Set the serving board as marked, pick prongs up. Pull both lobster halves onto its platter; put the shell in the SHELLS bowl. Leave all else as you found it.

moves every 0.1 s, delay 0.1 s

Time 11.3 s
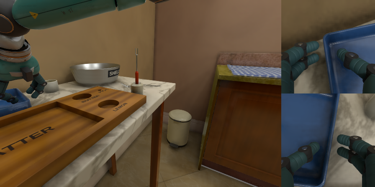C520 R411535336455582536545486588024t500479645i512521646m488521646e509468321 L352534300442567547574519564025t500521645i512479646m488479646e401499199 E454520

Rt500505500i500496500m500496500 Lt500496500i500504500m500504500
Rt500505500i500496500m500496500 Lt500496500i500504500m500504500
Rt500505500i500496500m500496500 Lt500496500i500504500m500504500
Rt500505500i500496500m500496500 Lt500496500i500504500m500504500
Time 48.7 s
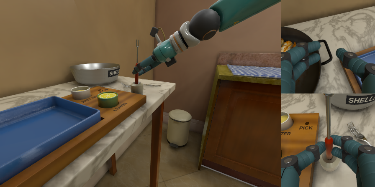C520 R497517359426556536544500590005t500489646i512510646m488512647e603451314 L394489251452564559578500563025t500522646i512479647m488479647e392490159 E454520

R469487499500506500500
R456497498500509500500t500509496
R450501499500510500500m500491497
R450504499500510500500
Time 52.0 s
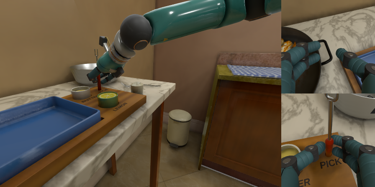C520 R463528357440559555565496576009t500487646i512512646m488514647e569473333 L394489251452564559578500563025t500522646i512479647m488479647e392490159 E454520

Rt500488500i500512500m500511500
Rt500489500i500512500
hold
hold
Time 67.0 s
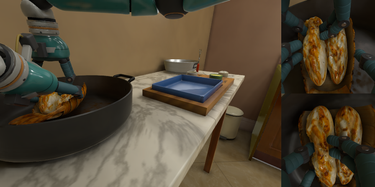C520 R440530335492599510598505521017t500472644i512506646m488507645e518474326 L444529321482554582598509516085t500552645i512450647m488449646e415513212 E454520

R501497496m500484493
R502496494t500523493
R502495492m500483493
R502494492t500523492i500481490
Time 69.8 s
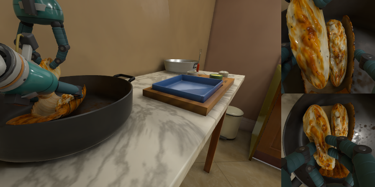C520 R443507332493599509597505522013t500474644i512503646m488505646e521462327 L444529321481554582598510516085t500552645i512450647m488449646e416513212 E454520

R534477520501498500500
R544481520502498500500i500481490 Lt500498501
R548485518503498500500
R549488518502498500500t500524491
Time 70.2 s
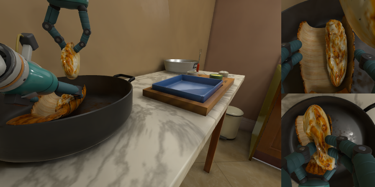C520 R460498340492599512597505525013t500474644i512503646m488505646e537458332 L444529321481554582598510516086t500552646i512450647m488449646e416513212 E454520

R549491519502498500500
R550496520502498499500i500480489 Lm500506501
R551499519502498499500m500482490
R550503518502498500500
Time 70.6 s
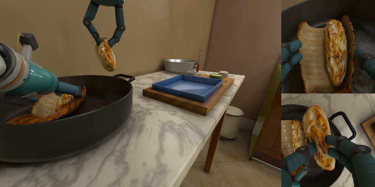C520 R482496349492598515596504528013t500474644i512503646m488505646e559457333 L444529321481554582598510516085t500552646i512450647m488449646e416513212 E454520

R550506519502498500500e551494492
R549509519 Lt500498500
R549509519501498499500
R549509519502498500500
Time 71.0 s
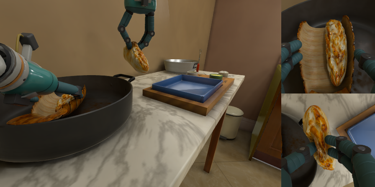C520 R503500356492598518595502531013t500474644i512503646m488505646e579455328 L444529321481554582598510516085t500552646i512450647m488449647e416513212 E454520

R549509519502498500500
R550509519502498500500
R549509519502498500500
R549509519502498500500 Lm500507500
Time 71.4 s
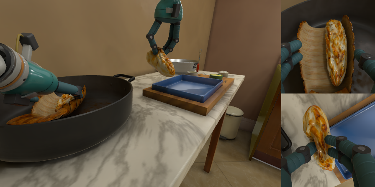C520 R525504365491597521594502534013t500474644i512502646m488505646e596451319 L444529321481554582598510516085t500552646i512450647m488449647e416513212 E454520

R549509519502498500500 Lt500498499
R548510519502499500500
R546513518502499500500
R531522516
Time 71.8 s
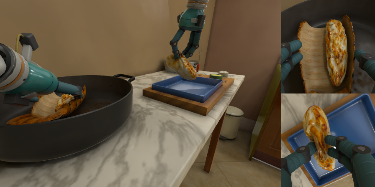C520 R545509372490597523593501536012t500474644i512502646m488505646e606446309 L444529321481554582598510516085t500552645i512450647m488449647e416513212 E454520

R515532513501499500500
R503535508
R500529504 Lt500498501
R500520501
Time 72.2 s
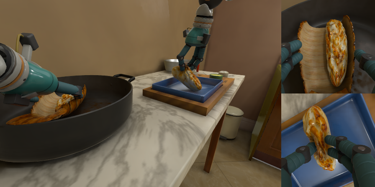C520 R549522376490597524593500537012t500474644i512502646m488505646e606447311 L444529321481554582598510516085t500552645i512450647m488449646e416513212 E454520

R500514500m500482491
R500508499
hold
Lt500497501
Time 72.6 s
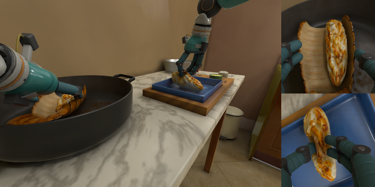C520 R549526377490597524593500537012t500474644i512502646m488504645e605448312 L444529321481554582598510516085t500552646i512450647m488449646e416513212 E454520

R500502500 Lt500497500m500507501
R500503500i500481490m500484492
Rt500517495i500492495m500493496
Rt500505499i500512499m500512500 Lt500497500
Rt500496501i500524500m500524501
Rt500495501i500523499m500523500
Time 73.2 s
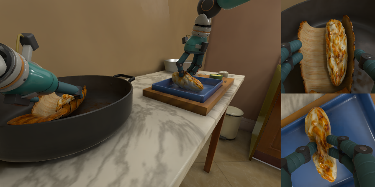C520 R549526377490597524593500537022t500473645i512512647m488513646e605448312 L444529321481554582598510516085t500552646i512450647m488449647e416513212 E454520

Rt500494501i500519499m500519500 Lm500507500
Rt500497500i500509499m500508500
R500499500i500502500m500501500
hold
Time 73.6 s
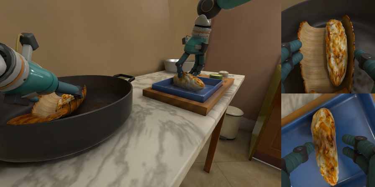C520 R549526376490597524593500537046t500468645i512531646m488532646e605448312 L444529321481554582598510516085t500552646i512450647m488449647e416513212 E454520

Rm500498500
hold
Ri500499500
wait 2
R500496500
R500490500
R499479499
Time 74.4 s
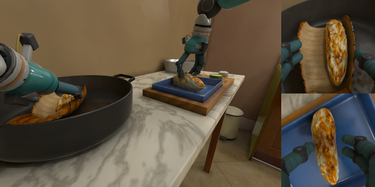C520 R549525376490597524593500537044t500469645i512530646m488530646e605448311 L444529321481554582598510516085t500552646i512450647m488449647e416513212 E454520

R496472498
R484473493500501498500
R470479488500502497500
R458488484500502496500
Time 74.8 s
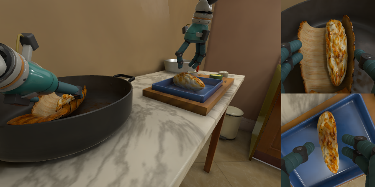C520 R545514374492597524593499536044t500469645i512530646m488530646e604448312 L444529321481554582598510516085t500552646i512450647m488449647e416513212 E454520

R453495483499502495500
R450499482499503495500e466516529
R451499482500503495500
R451498481500502495500
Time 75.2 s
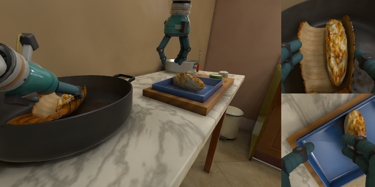C520 R525512367499597524594493532044t500469645i512530646m488530646e591455323 L444529321481554582598510516085t500552646i512450647m488449647e416513212 E454520

R451501481499502495500 Lm500507500
R451500482500503496500
R451500482500503496500
R451499482500502495500 Lt500496500
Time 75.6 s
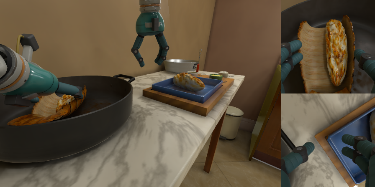C520 R504512359507597523595486529044t500469645i512530646m488530646e570461332 L444529321481554582598510516085t500552646i512450647m488449646e416513212 E454520

R451499482500502495500
R450499481500503495500e442501502
R451500481499503496500e443493496
R451500481499502496500e444487491
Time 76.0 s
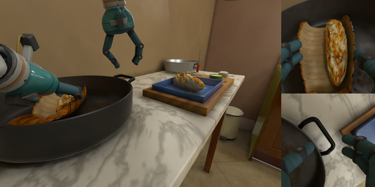C520 R483512351515596522595479525044t500469645i512530646m488530646e545461333 L444529321481554582598510516085t500551646i512450647m488449646e416513212 E454520

R451498482500502496500e443486486
R451500482500502495500e442487481
R453499483500502496500e444492477
R459499485500502497500e452498477
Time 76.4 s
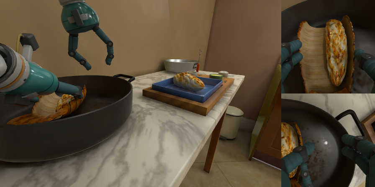C520 R462511343523595521594473522044t500469645i512530646m488530646e520456326 L444529321481554582598510516085t500551645i512450647m488449646e416513212 E454520

R467499487500502498500
R478501491500501498500
R487500495
R494500499 Lt500497500m500508501
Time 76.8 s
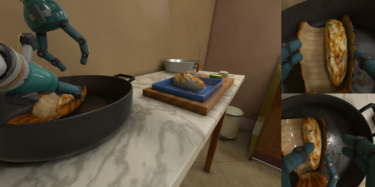C520 R450511339527594520593469520044t500469645i512530646m488530646e508457318 L444529321481554582598510516085t500551645i512450647m488449646e416513212 E454520

R498500500500500500500
hold
hold
Lm500508500
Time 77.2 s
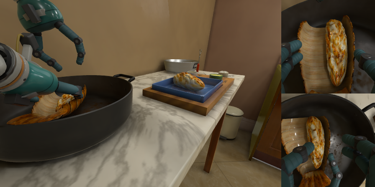C520 R449511338527594520593469520044t500469645i512530646m488530646e507457318 L444529321481554582598510516085t500552645i512450647m488450647e416513212 E454520

hold
R500500501
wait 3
R499505500500500499500
R497512498501500498500
R495522496501499497500
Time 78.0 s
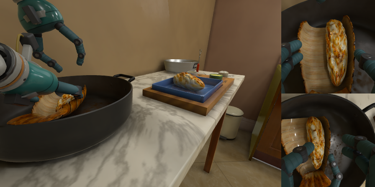C520 R448513338528594520593468520044t500469645i512530646m488530646e506458317 L444529321481554582598510516085t500552645i512450647m488450647e416513212 E454520

R493529494501498495500
R493533495501498495500
R494532495501498496500
R497528497
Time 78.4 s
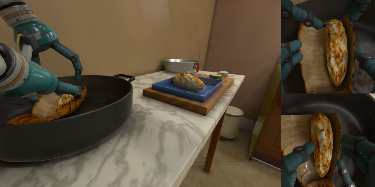C520 R446526336534591522590461522044t500469645i512530646m488530646e500465313 L444529321481554582598510516085t500552645i512450647m488450647e416513212 E454520

R499521499
R500515500
R500512500 Lt500496500
R500507500
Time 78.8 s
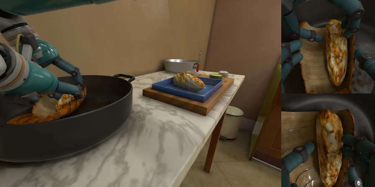C520 R446533336534591523589461522045t500469645i512530646m488531646e499469313 L444529321481554582598510516085t500552645i512450647m488450647e416513212 E454520

Lm500507500
hold
R500502500500500499500m500498500
hold
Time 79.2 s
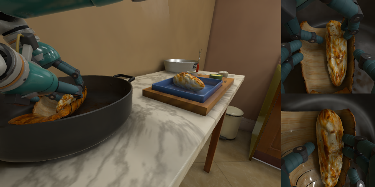C520 R446533336534591523589461522045t500469645i512530646m488531646e499470313 L444529321481554582598510516084t500551645i512450647m488450646e416513212 E454520

Rt500500501m500498501 Lt500498500
Rt500504500i500496500m500496500
Rt500505500i500495500m500495500 Lm500506501
Rt500505500m500495500 Lm500505501
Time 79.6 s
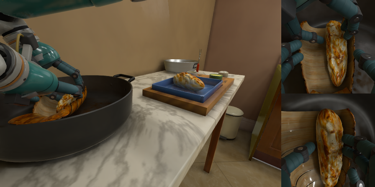C520 R446533336535591523589461522040t500472645i512528647m488530647e499470313 L444529321481554582598510516083t500550645i512450647m488451646e416513213 E454520

Rt500505500i500495500m500495500
Rt500505500i500495500m500495500 Lt500499501
Rt500505500i500495500m500494500
Rt500506500i500494500 Lt500500501m500503500
Rt500506500m500497500
Rt500502499i500493499m500499499
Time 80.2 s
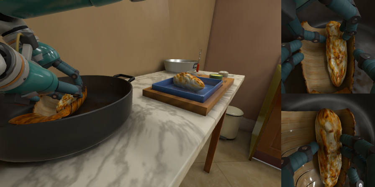C520 R446533336535591523589460522033t500477646i512526648m488529647e498470313 L444528321481554582598510516083t500551646i512450647m488451647e416513213 E454520

Rt500507497i500494498m500494498 Lt500500499
Rt500517494i500487496m500486496 Lm500502500
Rt500525489i500480493m500479494 Lt500501499
Rt500526488i500478492m500478493
Ri500480493
Rt500520491m500481494 Lm500501501
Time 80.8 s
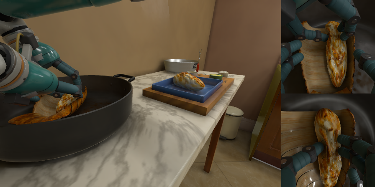C520 R446533336535591523589460522019t500486643i512521646m488523646e498470313 L444529321481554582598510516084t500551645i512450647m488451646e415513212 E454520

Rt500519491i500481494
Rm500481494
hold
R500500498t500519491i500481493
R500498496 Lm500501500
R501496494 Lm500500501
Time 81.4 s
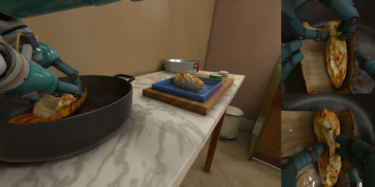C520 R446533335535591523589460522017t500487643i512520646m488521645e499469313 L444529321481554582598510516084t500551645i512450647m488450647e416513212 E454520

R501494493m500482494
R501493493t500520490 Lm500501500
R501492493m500482494
R500490494i500481493 Lt500500501
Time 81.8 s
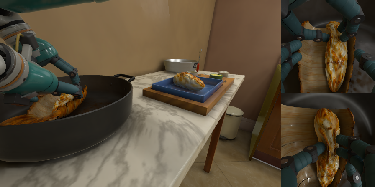C520 R447530333535591523589460522016t500487643i512520646m488520645e500467314 L444529321481554582598510516086t500552645i512450647m488447647e416513212 E454520

R500489496 Lm500504500
R499489497 Lm500506501
R499489497
R499489497m500483494 Lm500508501
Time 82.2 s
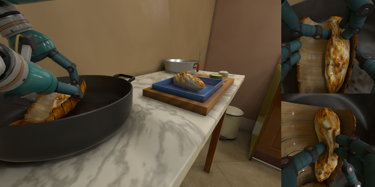C520 R447526332535591523589460522015t500487643i512519646m488519645e500465314 L444529321481555582598510517087t500552646i512450647m488446647e416513212 E454520

R500490498 Lm500508500
R499489498 Lm500509500
R499489497t500521490e500490498
R498489496e499488497 Lt500499499m500509500
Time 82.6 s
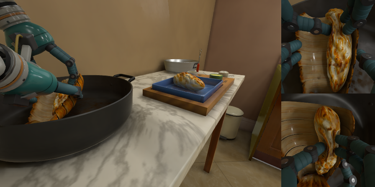C520 R447523331535591523589460522014t500487644i512519646m488518645e501463314 L444529321481555582598509517087t500552646i512450647m488447646e416513212 E454520

R498489497i500481493m500484494e499489497 Lm500509500
R498490497t500521489m500484494 Lm500509500
R498490497m500484494 Lm500509500
Ri500481493 Lm500499500
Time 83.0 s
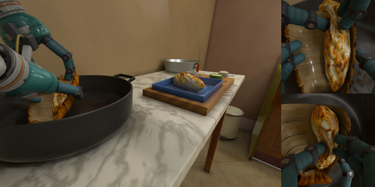C520 R446519330535591523589460522012t500487644i512517646m488516645e500459313 L444529321482555582598509516082t500551645i512450647m488456646e416513212 E454520

R500497500 Lm500495500
Rm500485494 Lm500494500
Rt500522489 Lm500495500
Rm500485494 Lm500496500
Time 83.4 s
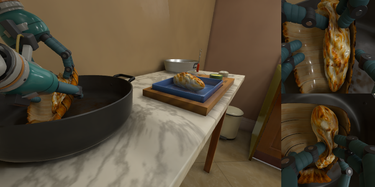C520 R446518330535591523589460522011t500487644i512517646m488515645e500459313 L445529321482554582598509516084t500551645i512450647m488452647e416513212 E454520

R500500500 L500500500m500496500
hold
Ri500481493m500485494 Lm500497500
hold
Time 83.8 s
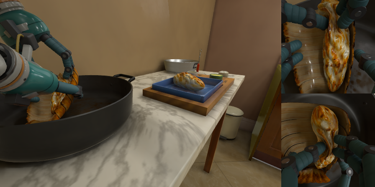C520 R446519330535591523589460522011t500488644i512516646m488515645e500459313 L444529321482554582598509516085t500551645i512450647m488449647e416513212 E454520

Rt500522488
Rm500485494
Ri500481492 L503501501499499500500
L507502502498498499500
Rt500523488 L512502504497498499500m500500499
L514503506497497499500m500501500
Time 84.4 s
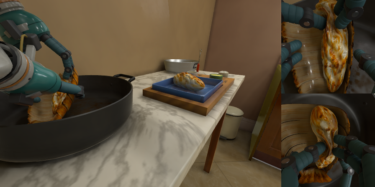C520 R446519330535591523589460522010t500488644i512516646m488515645e500459313 L446530322480556580598509518085t500551645i512450647m488448647e418513215 E454520

L512504506
L509506504499499500500
Rm500484493 L505508503m500501500
L502508502
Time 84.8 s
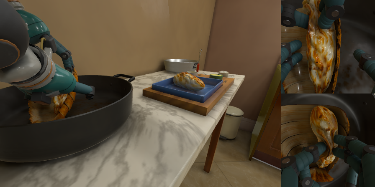C520 R446519330535591523589460522010t500488644i512516646m488515645e500459313 L451532324479558578598509520085t500551645i512450647m488449647e422514218 E454520

L500508502
L500506502
L500504501
hold
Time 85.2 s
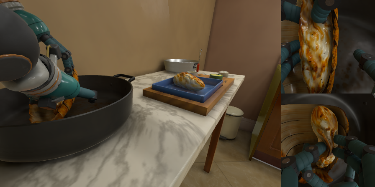C520 R446519330535591523589460522010t500488644i512516646m488514645e500459313 L451534325479558578598509520084t500551645i512450647m488450646e423515218 E454520

hold
hold
R500496499
R499494498e499493498 L500501500
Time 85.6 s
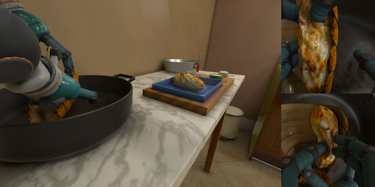C520 R446519330535591523589460522009t500488644i512516646m488514645e500459313 L451535325479558578598509520084t500551645i512450647m488450646e423515218 E454520

R499492497e499490497 Le498497501
R499492497e499491497 Lm500499501
R499491497e499492497
R499490498i500481492
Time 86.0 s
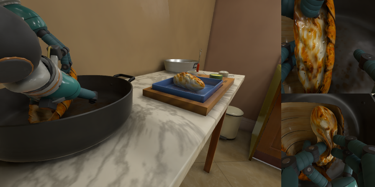C520 R446516329535591523589461522008t500489644i512516646m488512644e500456312 L451534325478558578598509520085t500551645i512450647m488449647e422514219 E454520

R499490498
R499492498
R499496498 L500501500500500499500m500501500
Lm500501500
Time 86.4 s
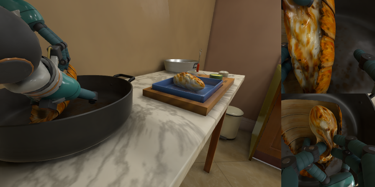C520 R445513328535591523589461522007t500489644i512516646m488511644e500454311 L451535325478558578598509520085t500551645i512450647m488449647e422514219 E454520

hold
R500498500
hold
hold
hold
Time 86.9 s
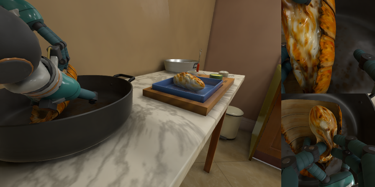C520 R445513328535591523589461522007t500489644i512516646m488511644e499454311 L451535325479558578598509520084t500551645i512450647m488450647e422514219 E454520

R500498499 L500500500
hold
Lm500500499
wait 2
Lm500498500
R501501500 L500498500
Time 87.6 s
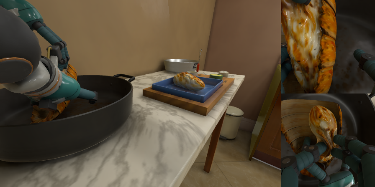C520 R445513328535591523589461522007t500489644i512516646m488511644e499454311 L451535325479558578598509520084t500551645i512450647m488451646e422514219 E454520

R501504502 L500495499
R502508505 L500491498
R502511506t500522488 L501488497
R503513507 L501487497
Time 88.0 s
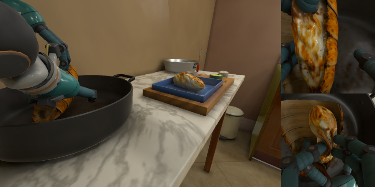C520 R446515329535591523589461522007t500489644i512516646m488511644e500456312 L451532324479558578598509520085t500551645i512450647m488449646e422513219 E454520

R503514507 L500487497m500501500
R503513506 L498487496
R502513505 L494488494501500500500
R502513505 L490490492502500501500
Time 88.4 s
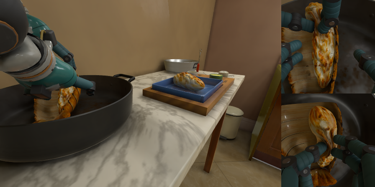C520 R447521332535591523589461522007t500489644i512516646m488511644e501459313 L451526322479558578598509520084t500551645i512450647m488450646e420512218 E454520

R502513505 L488493492503500501500e488497489
R502512506 L488495492
R502512506 L489496493502500501500
R502512505m500487495 L493498495
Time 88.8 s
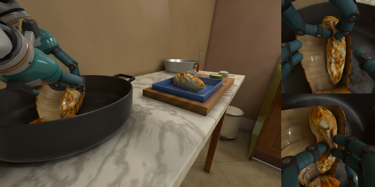C520 R448527335535591523589460522007t500489644i512516647m488511644e501462314 L446524319478555580598509520084t500551645i512450647m488450646e416511214 E454520

R501510504
R501506502 L499499500
hold
hold
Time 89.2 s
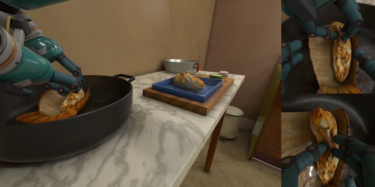C520 R449530336535591522589460522007t500489644i512516647m488512644e501464314 L444523318478555581597509520084t500551645i512450647m488450646e415511213 E454520

hold
hold
hold
hold
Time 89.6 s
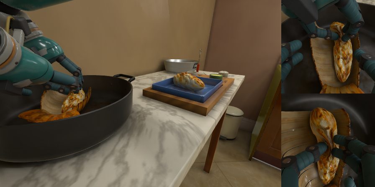C520 R449530336535591522589460522007t500490644i512516647m488512645e501464314 L444523318478555581597509520084t500551645i512450647m488450646e415511213 E454520

hold
hold
hold
Rm500486494
